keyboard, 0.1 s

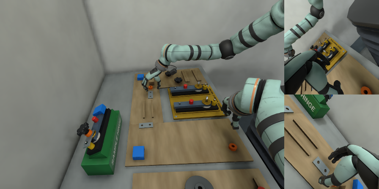R 2 455 647, 1 100 5, -100 1 -4, 46, tips 13 9 105, 21 68 105, 5 69 105. L 243 403 350, 1 100 0, -2 0 -100, 30, tips 13 -10 91, 13 -69 91, 5 -36 62. Base. Camera 501, -7 60 79, 99 11 0

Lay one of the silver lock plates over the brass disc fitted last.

R> a2 f8 e1
